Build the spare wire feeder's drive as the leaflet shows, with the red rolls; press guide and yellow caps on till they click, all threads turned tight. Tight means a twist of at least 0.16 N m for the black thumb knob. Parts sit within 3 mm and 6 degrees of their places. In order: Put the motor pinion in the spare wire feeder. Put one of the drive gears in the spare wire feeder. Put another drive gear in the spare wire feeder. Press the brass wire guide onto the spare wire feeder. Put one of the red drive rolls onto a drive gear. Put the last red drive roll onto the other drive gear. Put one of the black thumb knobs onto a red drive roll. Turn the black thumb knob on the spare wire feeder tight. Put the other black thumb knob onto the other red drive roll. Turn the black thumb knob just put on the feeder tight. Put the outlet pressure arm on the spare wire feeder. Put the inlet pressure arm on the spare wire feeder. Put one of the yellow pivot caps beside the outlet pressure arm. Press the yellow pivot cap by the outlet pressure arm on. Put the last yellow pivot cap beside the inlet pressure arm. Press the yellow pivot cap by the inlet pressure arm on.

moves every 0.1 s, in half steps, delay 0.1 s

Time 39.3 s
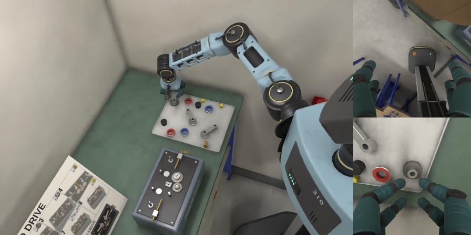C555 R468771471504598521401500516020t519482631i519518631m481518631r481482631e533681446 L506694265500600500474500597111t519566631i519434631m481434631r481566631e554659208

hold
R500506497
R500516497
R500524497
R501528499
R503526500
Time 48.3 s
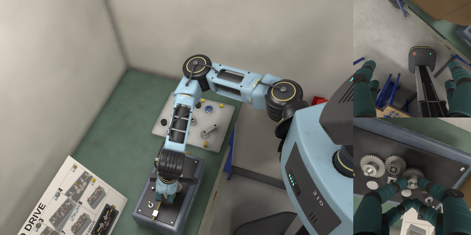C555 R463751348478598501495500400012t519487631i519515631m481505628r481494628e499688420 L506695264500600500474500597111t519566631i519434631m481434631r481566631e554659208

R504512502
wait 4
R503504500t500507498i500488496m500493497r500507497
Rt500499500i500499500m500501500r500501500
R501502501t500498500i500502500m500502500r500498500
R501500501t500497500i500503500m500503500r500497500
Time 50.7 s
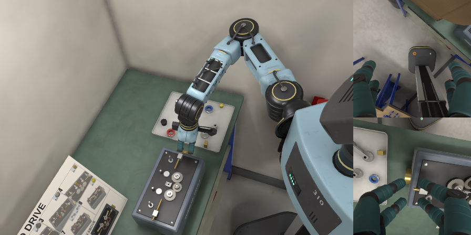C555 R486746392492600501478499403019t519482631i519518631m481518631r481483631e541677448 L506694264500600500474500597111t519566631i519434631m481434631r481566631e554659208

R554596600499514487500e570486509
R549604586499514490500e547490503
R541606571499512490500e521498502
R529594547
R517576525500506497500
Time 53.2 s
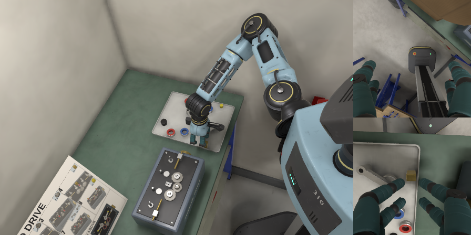C555 R496772410500600500467500406023t519480631i519519631m481520631r481480631e548676449 L506694265500600500474500597111t519566631i519434631m481434631r481566631e554659208

R504528502
R503526500
R503518500
R503512497
R501506499
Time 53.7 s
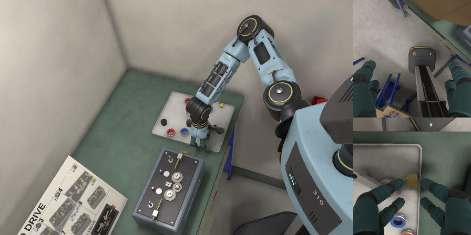C555 R496778411501600500465501406026t519479631i519521631m481521631r481479631e544678448 L506694265500600500474500597111t519566631i519434631m481434631r481566631e554659208

R501504499
hold
hold
hold
Rt500504500i500496500m500495500r500505500
hold
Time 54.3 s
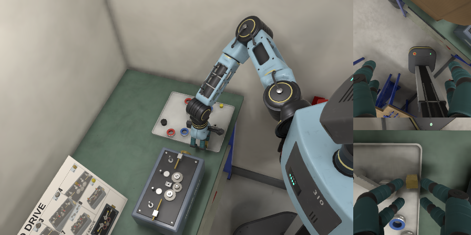C555 R496778410501600500465501406026t519479631i519521631m481521631r481479631e544678448 L506694265500600500474500597111t519566631i519434631m481434631r481566631e554659208

Rt500504500i500496500m500495500r500505500
Rt500505500i500496500m500495500r500505500
Ri500496500m500495500r500505500
Rt500499500i500496500m500495500r500505500
Rt500499500i500501500m500495500r500505500
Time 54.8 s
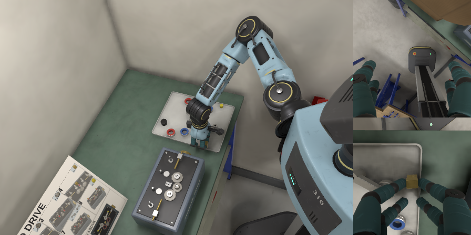C555 R496778410501600500465501406016t518485631i519516631m481513631r481487631e544678448 L506694265500600500474500597111t519566631i519434631m481434631r481566631e554659208

Ri500501500m500495500r500505500
Rm500495500r500505500
Rm500494500r500505500
Rt500504499i500495498m500496498r500504498
Rt500508497i500487496m500490495r500510495
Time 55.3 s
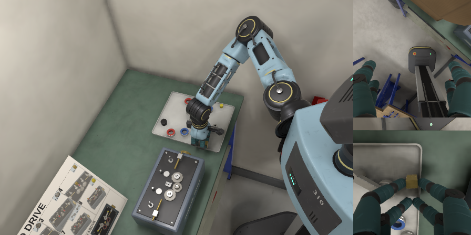C555 R496778410501600500465501406017t518483631i519517631m481507632r481493632e544678448 L506694265500600500474500597111t519566631i519434631m481434631r481566631e554659208

Rt500512495i500481492m500484491r500516491
Rt500512495i500481492m500484491r500516491
hold
Rt500511496
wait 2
R503474500
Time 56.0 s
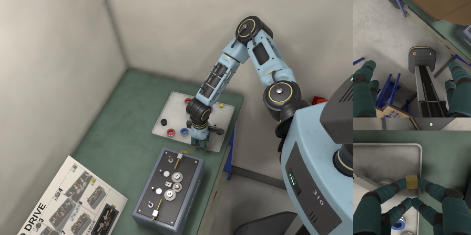C555 R496778410501600500465500406013t519486630i519514631m481505630r481494630e544678448 L506694265500600500474500597111t519566631i519434631m481434631r481566631e554659208

R503446497
R495410486
R486386472
R474374456e514500503
R466372445500500500500
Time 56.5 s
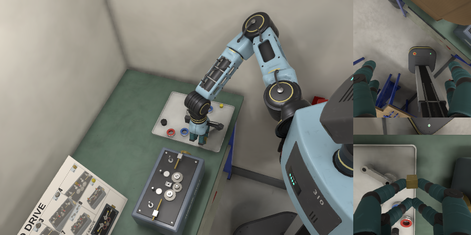C555 R494763407500600500464500407013t519486630i519514631m481505630r481494630e549675449 L506694265500600500474500597111t519566631i519434631m481434631r481566631e554659208

R458376433
R451384423
R445404410
R435426397
R427454385500502500500
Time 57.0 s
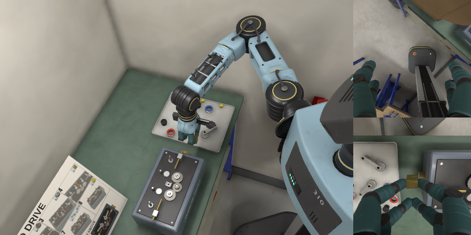C555 R484742393500600500464500407013t519486630i519514631m481505630r481494630e537678447 L506694265500600500474500597111t519566631i519434631m481434631r481566631e554659208

R422474379
R422488376
R422496376
R426504381e384514408
R433514391e401510409
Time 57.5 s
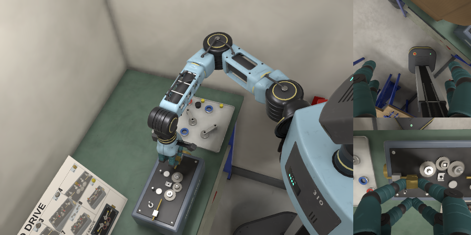C555 R468739369501600501464501407013t519486630i519514631m481505630r481494630e510682433 L506695264500600500474500597111t519566631i519434631m481434631r481566631e554659208

R451528420
R472538452
R490532480
hold
hold
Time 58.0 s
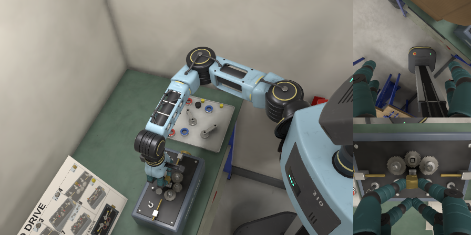C555 R462745359501600501464501407013t519486630i519514631m481505630r481494630e501684424 L506695264500600500474500597111t519566631i519434631m481434631r481566631e554659208

hold
R501500499
hold
hold
R501502499500502500500
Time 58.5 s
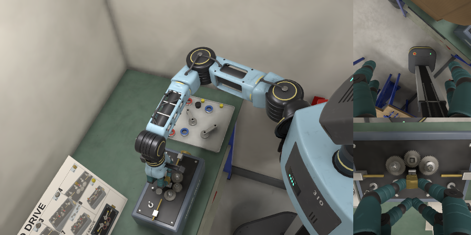C555 R462745358500600500464500407013t519486630i519514631m481505630r481494630e501684424 L506695264500600500474500597111t519566631i519434631m481434631r481566631e554659208

R501504499500506500500
R501508499
R503512500
R503514500
R501514501
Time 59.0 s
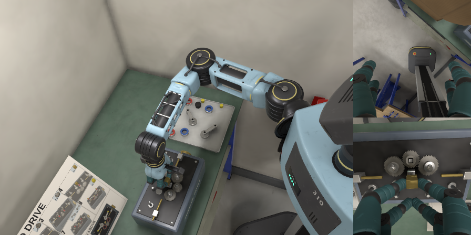C555 R462746358501600500461500408013t519486630i519514631m481505630r481494630e501684423 L506695264500600500474500597111t519566631i519434631m481434631r481566631e554659208

R501514501
R503514500
R503514500
R503512500
R501508499
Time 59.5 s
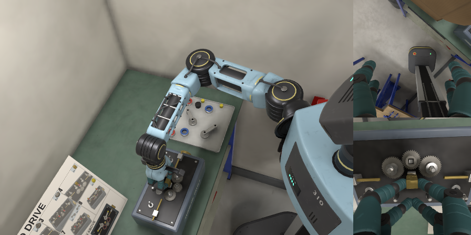C555 R462750359501600500461501408013t519486630i519514631m481505630r481494630e501686423 L506695264500600500474500597111t519566631i519434631m481434631r481566631e554659208

hold
hold
R503498500
hold
hold
hold
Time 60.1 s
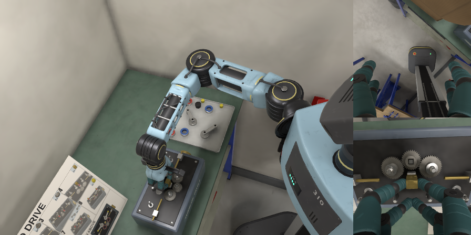C555 R462750359501600500461500408012t519486630i519514631m481505630r481494630e501686423 L506695264500600500474500597111t519566631i519434631m481434631r481566631e554659208

hold
hold
R501500499t500513495i500478489m500481489r500519489
Rt500520490i500468481m500471480r500529480
R501502499t500523489i500465478m500468477r500532477
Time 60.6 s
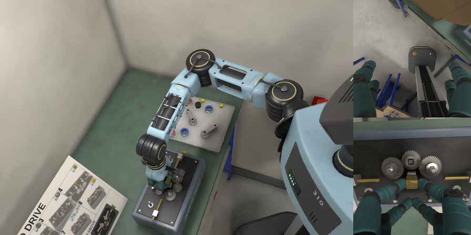C555 R462750358501600500461500408012t519486630i519514630m481505630r481495630e501686423 L506694264500600500474500597111t519566631i519434631m481434631r481566631e554659208

R503504500
R503508500
R503512500
R501516499
R501520499
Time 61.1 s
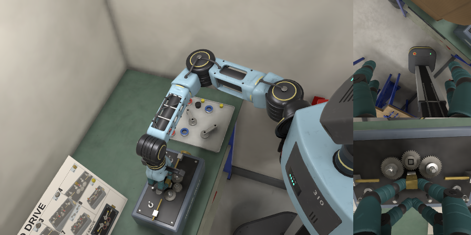C555 R462750358501600500461500408011t518486630i519513630m481505630r481495630e501686423 L506694264500600500474500597111t519566631i519434631m481434631r481566631e554659208

R500522500
R500522500t500524488
hold
hold
R501514501
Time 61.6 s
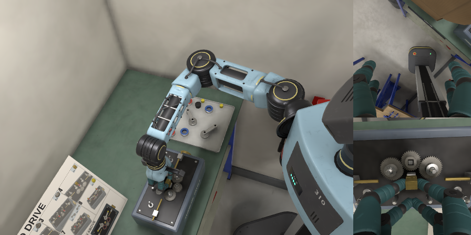C555 R462751358501600500461500408011t518485630i519512629m481505630r481495630e501686423 L506694264500600500474500597111t519566631i519434631m481434631r481566631e554659208

R501506501
R501500501
R501496501
R503494500
R503494500
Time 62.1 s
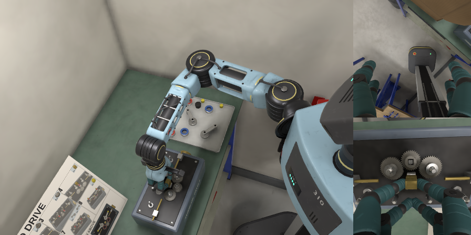C555 R462750358501600500461500408011t518485630i519513630m481505630r481495630e501686423 L506695264500600500474500597111t519566631i519434631m481434631r481566631e554659208

hold
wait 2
Rt500513495i500482491m500483490r500517490
R501498499t500499500i500499500m500501500r500501500
R501496499t500498500i500502500m500502500r500498500
R503494500t500496500i500504500m500504500r500496500
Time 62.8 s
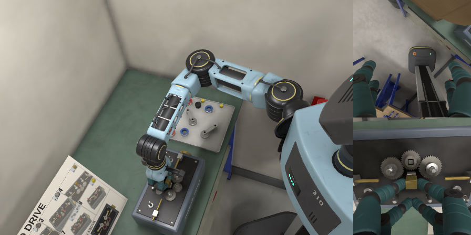C555 R462750358500600500461500408014t518483631i519514630m481507630r481494630e501686423 L506694264500600500474500597111t519566631i519434631m481434631r481566631e554659208

R503492500t500494500i500507500m500512500r500487500
R503488500t500493500i500508500m500512500r500487500
R503474500t500498500i500504500m500510500
R504458507501502501500t500501500i500501500
R510446537503512506500i500500501r500497501
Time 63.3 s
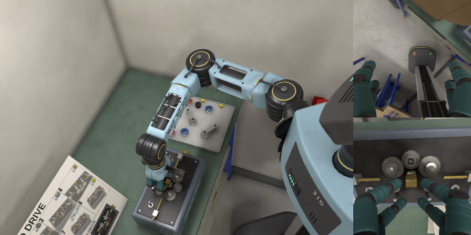C555 R462748358500600500461500408028t518477631i519521630m481519631r481481630e501685424 L506694264500600500474500597111t519566631i519434631m481434631r481566631e554659208

R517444574504522510500m500502501
R523460609505528512500
R528478629507528510500
R531494637507528510500
R532502639508528509500
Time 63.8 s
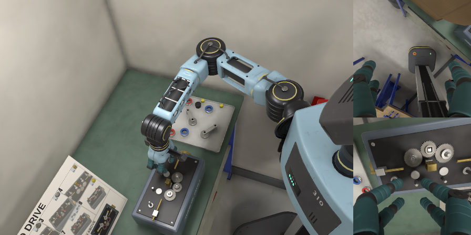C555 R465739375494600503449500414027t518479631i519522631m481522631r481479631e515681437 L506694264500600500474500597111t519566631i519434631m481434631r481566631e554659208

R531506640508528509500
R531506637508528509500
R531508637509528510500
R531510637511528509500
R531518637511526509500e592488524
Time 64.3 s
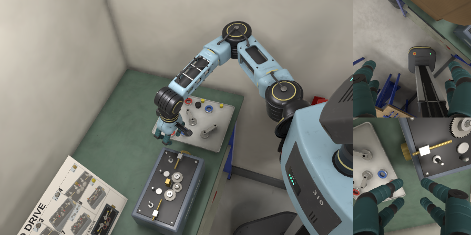C555 R470741402488599509433499425027t518479631i519522631m481522631r481478631e536678447 L506694264500600500474500597111t519566631i519434631m481434631r481566631e554659208

R529526636510526508500
R529536633510526508500
R530542630510528508500
R528546629512528508500
R528548629512528508500
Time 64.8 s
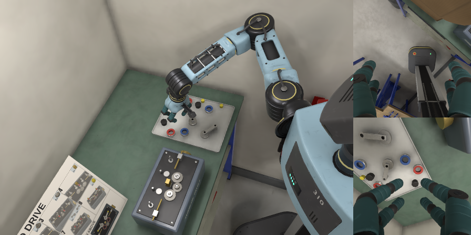C555 R474747429486597517421499439027t518479631i519522631m481522631r481478631e552675449 L506694265500600500474500597111t519566631i519434631m481434631r481566631e554659208

R528550629512526508500e538494500
R528550629512526508500
R528552626512526508500
R529556623514528506500
R523562611513528505500
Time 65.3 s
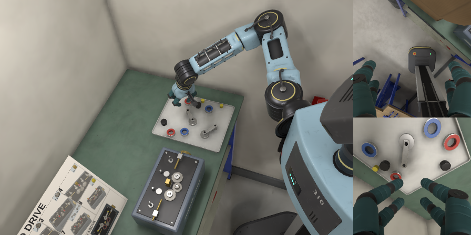C555 R479757454485595527411499454027t518479631i519522631m481522631r481478631e557674449 L506694265500600500474500597111t519566631i519434631m481434631r481566631e554659208

R521568594513526505500
R514566563510518505500
R508560533
R505540512
R503522500501502501500
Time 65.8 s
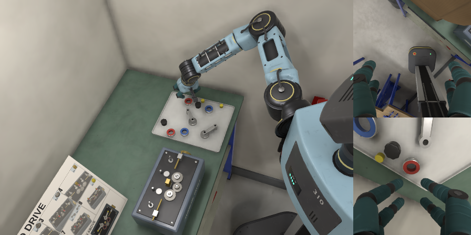C555 R482770470487593535406500466027t518479631i519522631m481522631r481478631e552675449 L506694265500600500474500597111t519566631i519434631m481434631r481566631e554659208

hold
hold
hold
R501502499500500497500t500494501i500506500m500506500r500494500
R500504497t500490501i500510500m500509500r500490500
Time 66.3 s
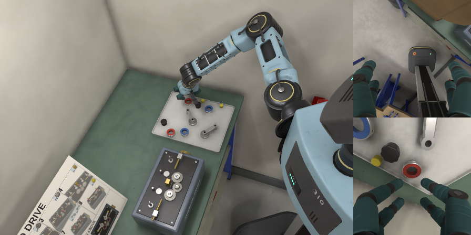C555 R482772470487593535406499467029t518477631i519522631m481523632r481478631e551676449 L506694265500600500474500597111t519566631i519434631m481434631r481566631e554659208

R502510496t500492500
R503512497
R503518497
R503520500t500499500
R501524499
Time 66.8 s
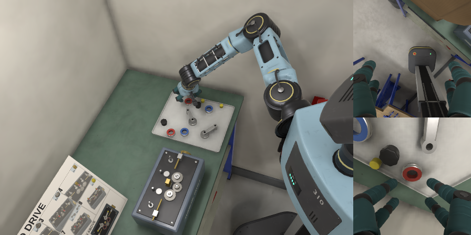C555 R482775469488593535406501467046t518469631i519531631m481530632r481469631e549676449 L506694265500600500474500597111t519566631i519434631m481434631r481566631e554659208

R501524499
R503522497
R501516499
R501510499
hold
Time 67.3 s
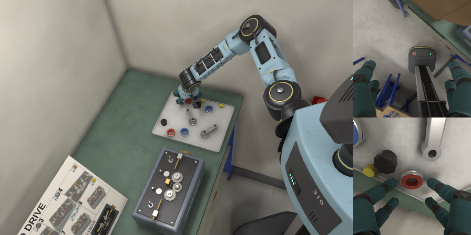C555 R482779470488593535406501467046t518469631i519531631m481530632r481469631e546678449 L506694265500600500474500597111t519566631i519434631m481434631r481566631e554659208

R503502497
hold
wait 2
Rt500506500i500494500m500493500r500506500
Rt500512500i500488500m500488500r500512500
Rt500512500i500488500r500512500
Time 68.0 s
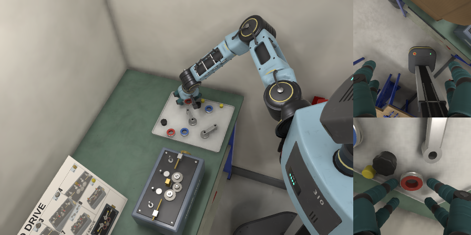C555 R482780469488593535406500467037t518474631i519528631m481525632r481473632e546678449 L506694265500600500474500597111t519566631i519434631m481434631r481566631e554659208

Rt500506500i500494500r500506500
Rt500502499i500496499m500497499r500503499
Rt500506498i500489497m500492497r500507497
Rt500511496i500482495m500487495r500513495
Rt500512496i500480494m500486495r500514495
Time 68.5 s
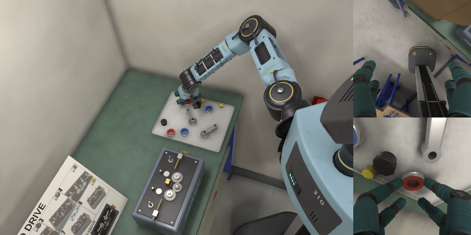C555 R482780469488593535406500467032t518478631i519526631m481513629r481485629e546678449 L506695265500600500474500597111t519566631i519434631m481434631r481566631e554659208

R503500500t500513496i500480494m500490496
hold
Rt500512497
hold
hold
R503476500500502500500e515498502
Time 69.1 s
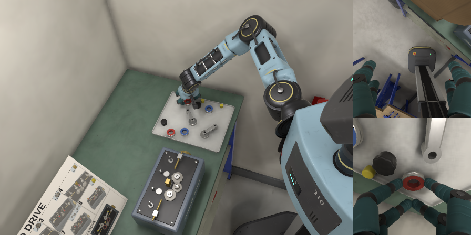C555 R482780469488593535406500467031t518479631i519526632m481506627r481493627e546678449 L506694264500600500474500597111t519566631i519434631m481434631r481566631e554659208

R502450496500504500500e530496503
R500418473500516500500t500510497i500482495m500499500r500501500e540490502
R498400445500528500500t500509498i500484496m500501501r500499501e534492502
R495400412501536499500t500510497i500482495m500499500r500501500
R492408391501540499500t500511497i500480494m500498499r500502499
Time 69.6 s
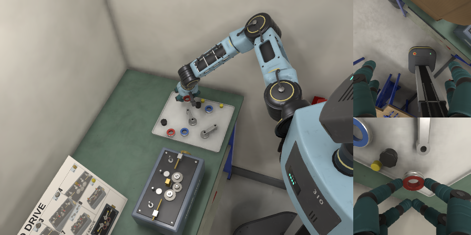C555 R482768465491593536403500475031t518478631i519526632m481507627r481492627e552676449 L506694265500600500474500597111t519566631i519434631m481434631r481566631e554659208

R491418378501542499500t500512496i500479493m500496498r500503498
R492426372500542500500m500497498
R493430368500540500500i500480494
R495430367500540500500
R495432367501540499500
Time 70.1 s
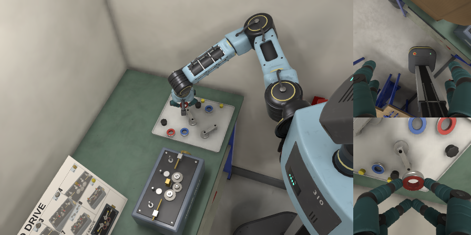C555 R480753441501593537400500502031t518479631i519525632m481506626r481493627e546677449 L506695265500600500474500597111t519566631i519434631m481434631r481566631e554659208

R493434365501542499500
R493444362501542499500
R491452359500542500500
R492464355500540500500
R492474352500540500500e385510448
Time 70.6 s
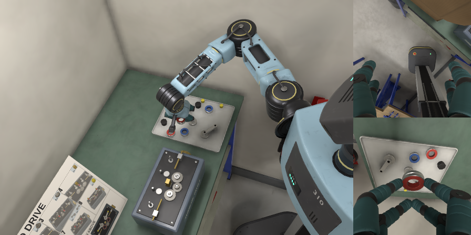C555 R479742415511593536404500529031t518479631i519525632m481506626r481493627e528680444 L506694265500600500474500597111t519566631i519434631m481434631r481566631e554659208

R494484351500540500500e385508437
R491488351500540500500e386506426
R493490350499542499500e392508417
R494492351499542499500e401510412
R494498357499540501500e412512410
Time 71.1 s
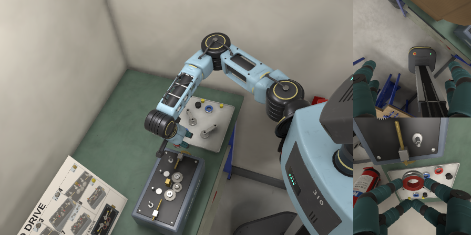C555 R477739387520593532416500554031t518479631i519525632m481506626r481493627e507682430 L506695264500600500474500597111t519566631i519434631m481434631r481566631e554659208

R494508370499538501500e426514413
R497524405499530501500e449514435
R500534441
R503532473
R503520489499504501500
